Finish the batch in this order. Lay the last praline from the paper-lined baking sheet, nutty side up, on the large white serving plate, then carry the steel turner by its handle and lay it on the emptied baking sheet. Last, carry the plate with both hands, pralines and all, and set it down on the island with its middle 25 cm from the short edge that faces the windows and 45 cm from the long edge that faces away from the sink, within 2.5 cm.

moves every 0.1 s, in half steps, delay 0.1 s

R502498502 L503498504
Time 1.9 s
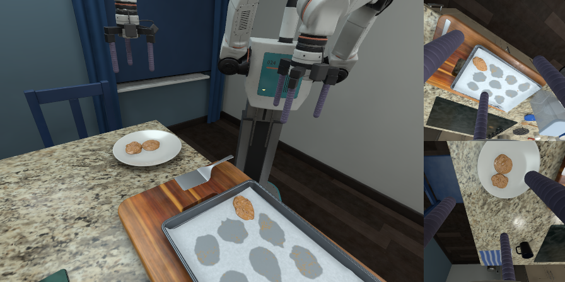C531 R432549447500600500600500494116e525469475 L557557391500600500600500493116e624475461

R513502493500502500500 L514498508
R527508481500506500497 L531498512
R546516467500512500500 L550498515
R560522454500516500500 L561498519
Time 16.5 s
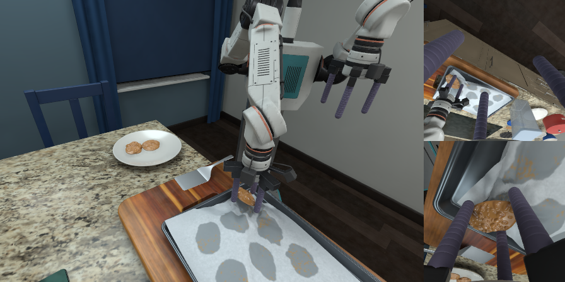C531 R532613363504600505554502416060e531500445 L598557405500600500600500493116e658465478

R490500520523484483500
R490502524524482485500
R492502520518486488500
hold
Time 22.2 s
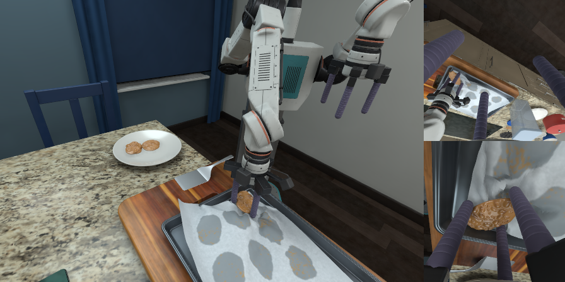C531 R532618363501600496525496403064e537498447 L598557404500600500600500493116e658465478

R501478504
R499478504
R499482504
hold
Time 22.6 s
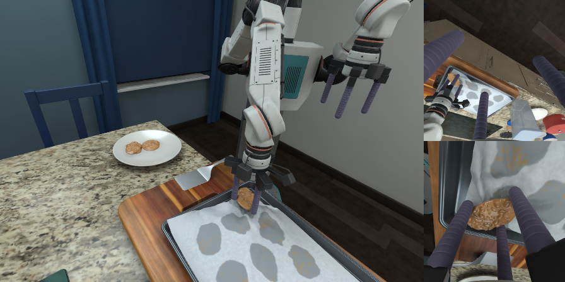C531 R532614363501600496525496403064e537496449 L598557405500600500600500493116e658465479

R500496502
hold
hold
hold
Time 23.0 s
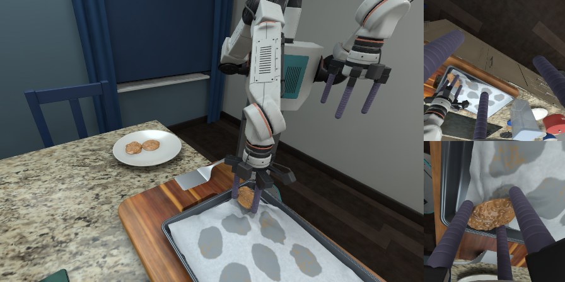C531 R532614363501600496525496403064e537496449 L598557404500600500600500493116e658465478

R497480505
R491466508
R475466519
R457474531
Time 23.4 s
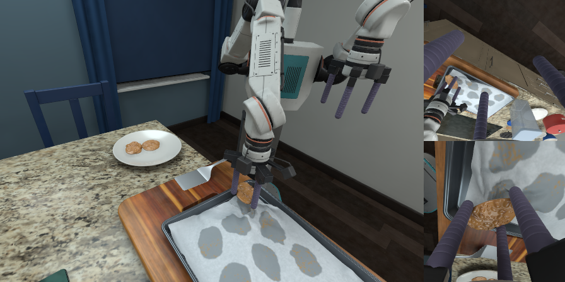C531 R530609365501600495525495403064e536492452 L598557404500600500600500493116e658465479

R437480543500502500500
R422482552498506500500
R415490557498512498500
R413498558497518496500
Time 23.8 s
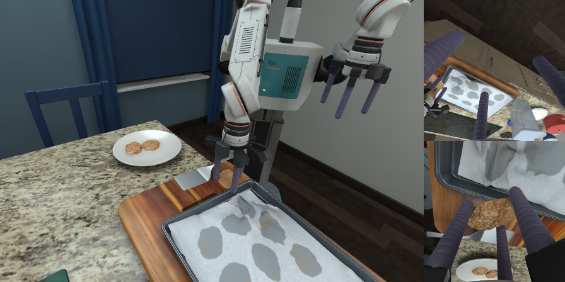C531 R514605375501600494520494402064e528483458 L598557405500600500600500493116e658465478

R413504558497520496500
R415504557498520498500
R415504557496522499500
R414504560496522499500
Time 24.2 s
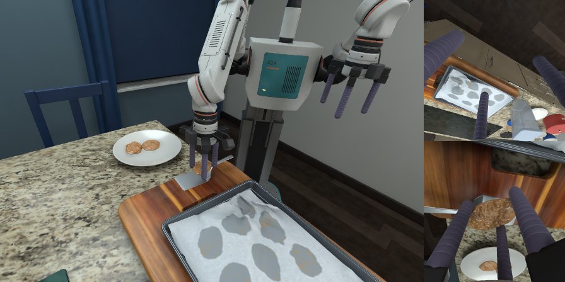C531 R494607387502600490504490401064e517478464 L598557404500600500600500493116e658465478

R414506560498520498500
R413504558498520498500
R415504555496520499500
R415504557496522499500
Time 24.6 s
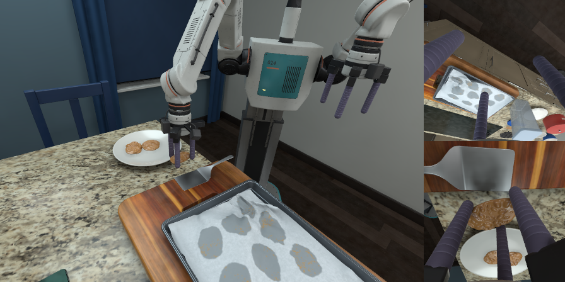C531 R475608400503599487488487402064e506475470 L598557405500600500600500493116e658465478

R416504559496522499500
R415504557496520499500
R420506552498520498500
R431508546498518498500
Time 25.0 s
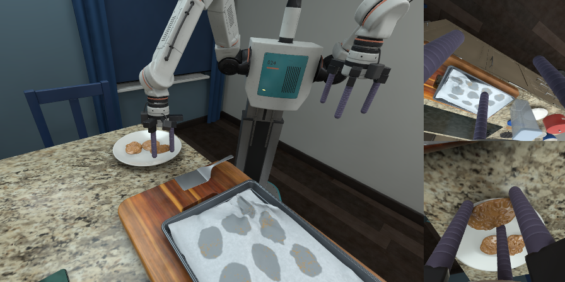C531 R456610412502599484472485405064e494474476 L598557405500600500600500493116e658465478

R448520537498512498500
R465534527498508500500
R482536514
R497530505500502500500
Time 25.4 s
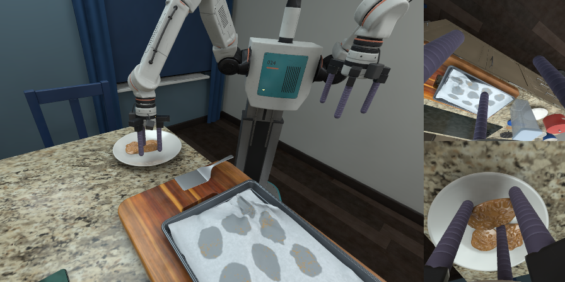C531 R447617418502598482465484408064e485477477 L597557405500600500600500493116e658465478

R502514502
hold
hold
hold
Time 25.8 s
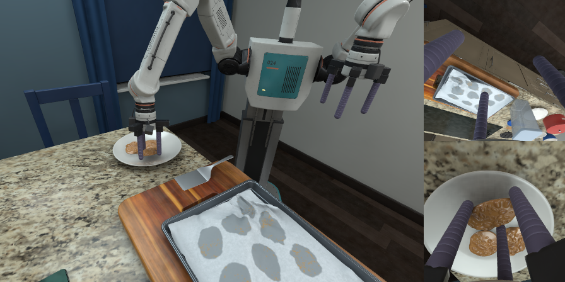C531 R447619418502598482464484408064e484478476 L598557404500600500600500493116e658465478

hold
hold
hold
R504498501
hold
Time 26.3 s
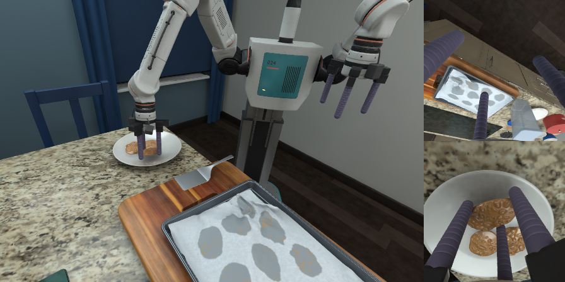C531 R447619418502598482465484408064e484478476 L598557404500600500600500493116e658465478

hold
hold
R502506502500500502500
R503516504
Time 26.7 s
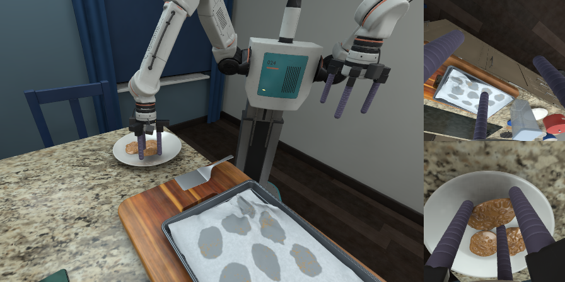C531 R447620418502598482465484408064e484478476 L598557405500600500600500493116e658465478

R503516504
R502512502500500500510
R502504502500500500503
R502498502500500500507
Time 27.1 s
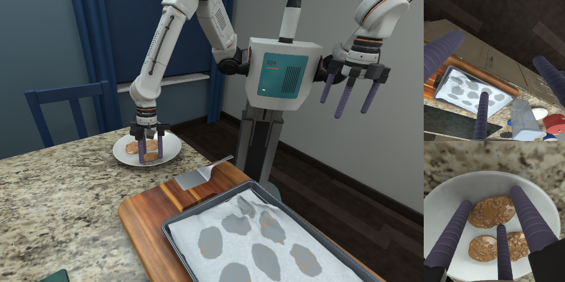C531 R447623418502598483465484408070e483480474 L598557404500600500600500493116e658465478

hold
hold
hold
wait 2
R501478504
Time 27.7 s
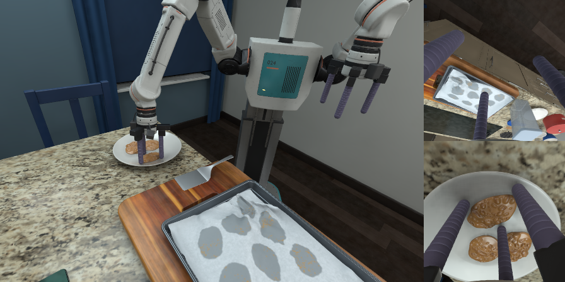C531 R447623418502598483465485408075e483480474 L598557404500600500600500493116e658465478

R505458503
R518448501
R536446497
R559448491
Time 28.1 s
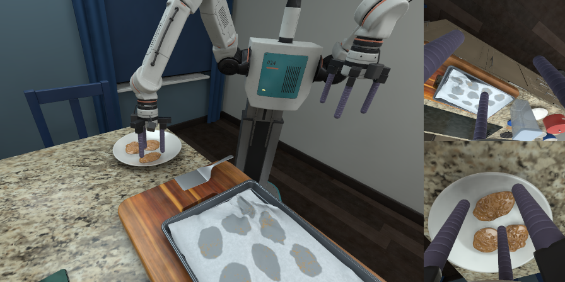C531 R451613417502598482465484408075e490474478 L598557405500600500600500493116e658465478

R577456487500502500497
R587462487500502502500
R591466488500500502493
R594474490503500504500
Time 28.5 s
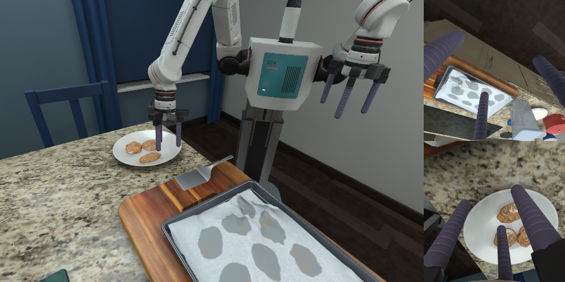C531 R469604414500598483464484408068e507468480 L598557404500600500600500493116e657465478

R594484490503502506493e584492494
R594490490503504506500
R594492490503504507494
R594494490503502507500
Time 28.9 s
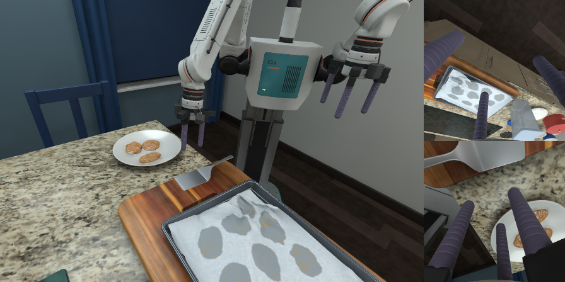C531 R490602411494599485463484409055e528467480 L598557404500600500600500493116e657465478

R588494493503502506500
R554496496e533506502
R516498499500500500500e480496500
Re457492500
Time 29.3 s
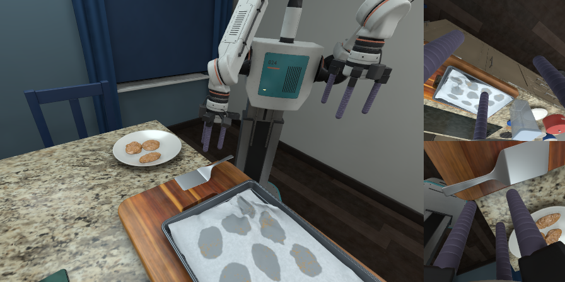C531 R503601410490599487462484409055e538468481 L599557404500600500600500493116e658465478

Re457492500
R498498502e461494499
Re461496499
Re463498499
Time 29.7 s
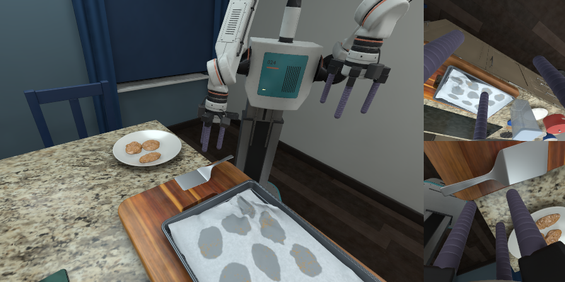C531 R502602410491599487462484409055e529466482 L598557404500600500600500493116e657465478

Re465498499
Re465500499
R508498500500500500493e477502498
R542496496503502504500e519504494
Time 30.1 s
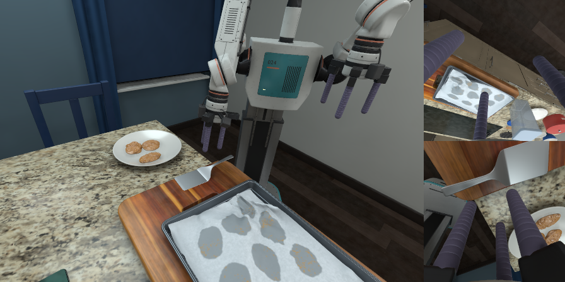C531 R503602410491599487462484409051e522465483 L598557405500600500600500493116e658465478

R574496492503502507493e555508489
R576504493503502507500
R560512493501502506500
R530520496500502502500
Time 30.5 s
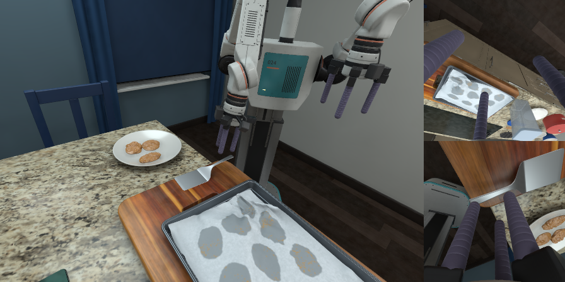C531 R518603408485598489461484409044e535467481 L598557404500600500600500493116e657465478

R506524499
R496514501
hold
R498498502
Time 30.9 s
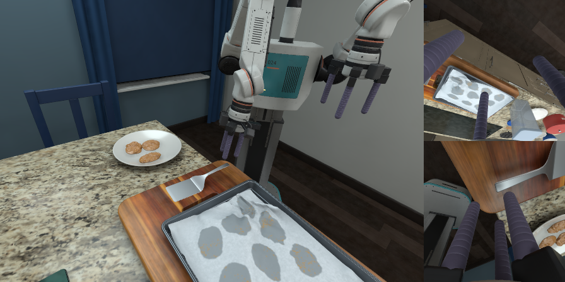C531 R518606407486598490461485409044e536469479 L598557404500600500600500493116e657465478

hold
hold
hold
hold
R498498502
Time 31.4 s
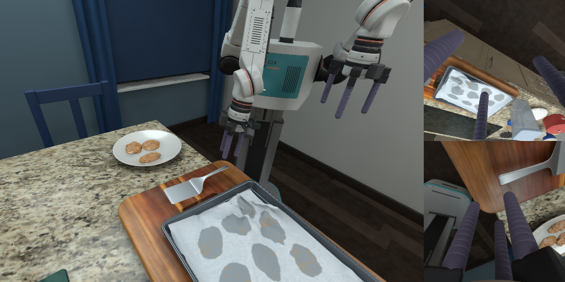C531 R518606407486598489461485409044e536469479 L598557404500600500600500493116e657465478

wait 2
R498498500
R493498483500502500500
R488500461500504500497
R484500448500506500500
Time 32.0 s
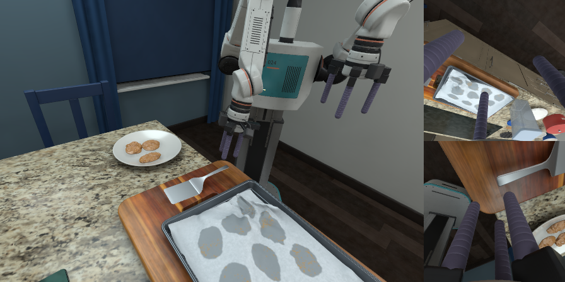C531 R517606404486598490460485410044e535470476 L598557405500600500600500493116e657465478

R481500447500506500496
R485508456500506500500
R488518468
R491526483e486522468
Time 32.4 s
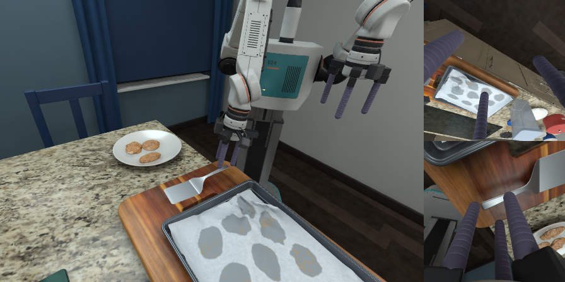C531 R514608393485599491456486411044e534476467 L598557404500600500600500493116e658465478

R493532493e486522472
R494534499e495522473
R496528499e499518476
R498514500e499512486
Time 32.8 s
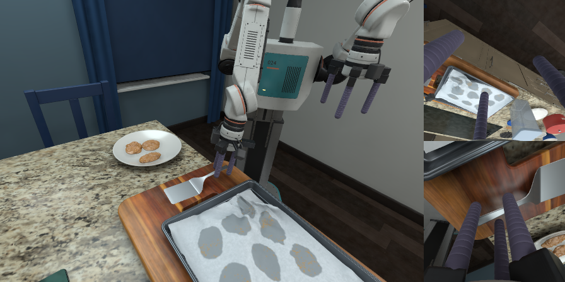C531 R512615391485599491456485412040e532479462 L598557404500600500600500493116e658465478

Re499508494
hold
R501496504500500500460
hold
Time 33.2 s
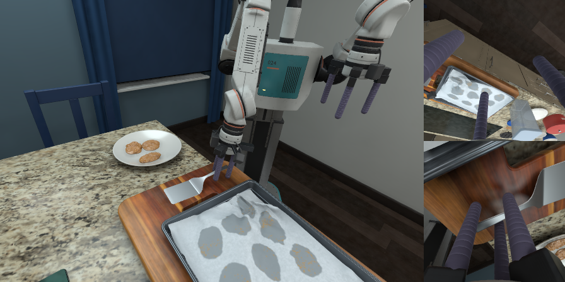C531 R512616391485598491456485412040e532480462 L598557405500600500600500493116e658465478

hold
R500500500
hold
hold
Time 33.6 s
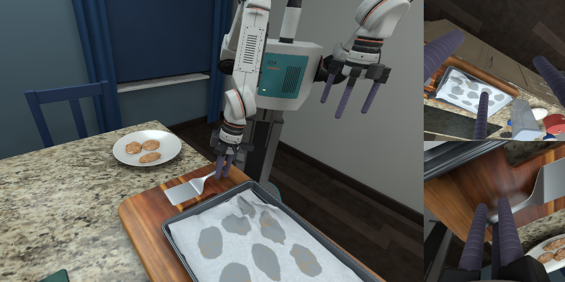C531 R512616391485598491456485412020e532480462 L598557404500600500600500493116e658465478

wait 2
R500496502
R500480502
R498462502
R499450504
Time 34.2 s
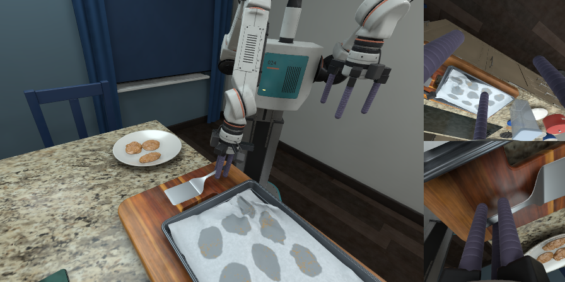C531 R512614391485599491456485411020e532478465 L598557404500600500600500493116e658465478

R501446504
R500454502
R500468500
R500484500
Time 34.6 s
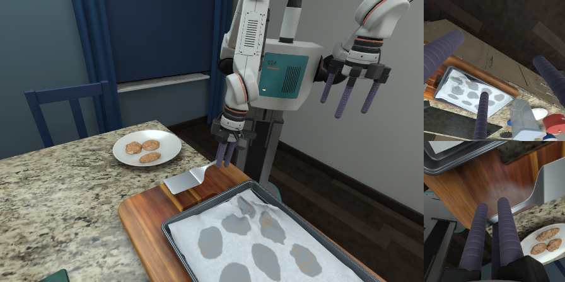C531 R512604391485598491456485412020e532474470 L598557405500600500600500493116e658465478

hold
hold
hold
R511488486
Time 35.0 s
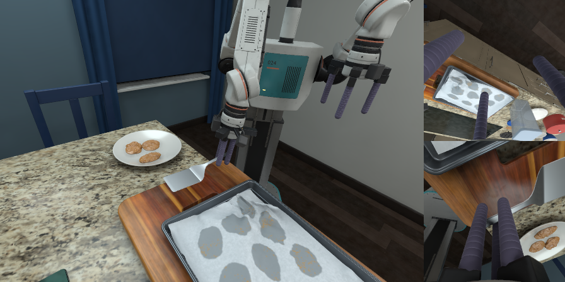C531 R512603391485599491456486412020e532474470 L598557404500600500600500493116e658465478

R526478464498500500500
R540476443
R551480429500496500500
R558488420498492500500
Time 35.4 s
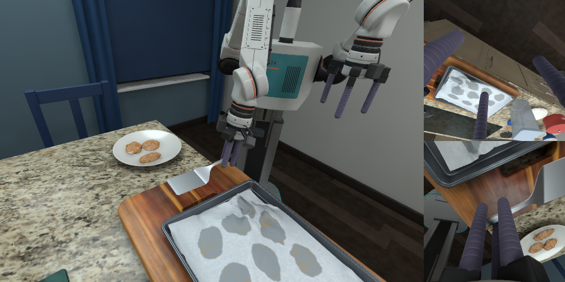C531 R519599381486599491456485411020e535478465 L598557405500600500600500493116e657465478

R559494415498492500500
R561496413498492500500e509558443
R561496415496492501500
R556496420496492501500
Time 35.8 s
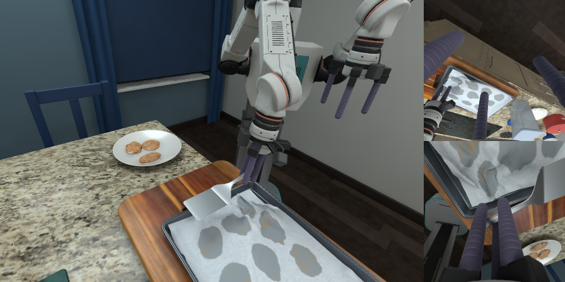C531 R532598362486599490462486409020e539489454 L598557404500600500600500493116e658465478

R553498425498492498500
R546498432498492498500
R540498441498494500500
R536496446498494500500
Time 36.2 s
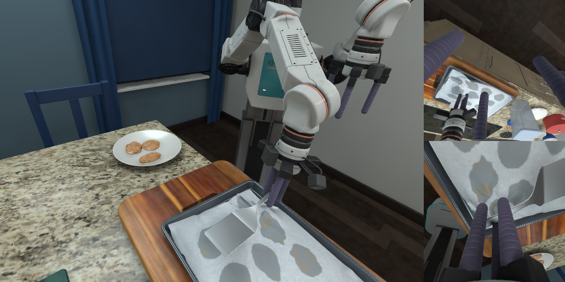C531 R544598345487599489467485407020e541504444 L598557404500600500600500493116e658465479

R534506453496494501500
R528518458496496501500
R521534470498496500500
R509550486
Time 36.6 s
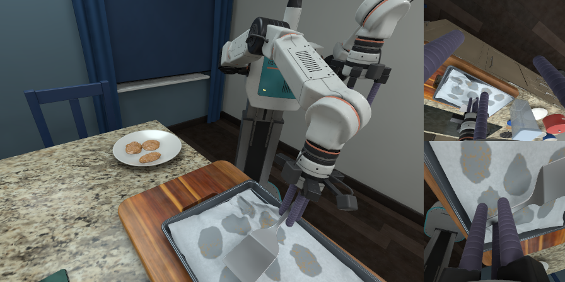C531 R551601335487598488470485406020e542521437 L598557404500600500600500493116e658465479

R502554498
R498544502
R499532504
R499524504
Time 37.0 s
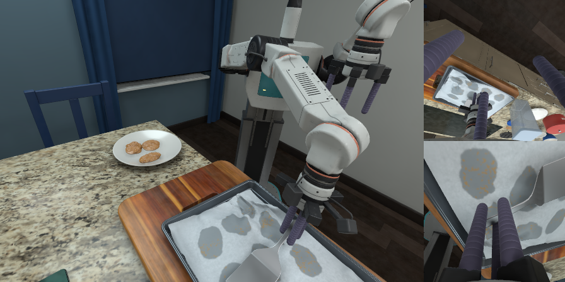C531 R552612333487598488471485405020e542527436 L598557404500600500600500493116e658465479

R499516504500500498519
hold
hold
hold
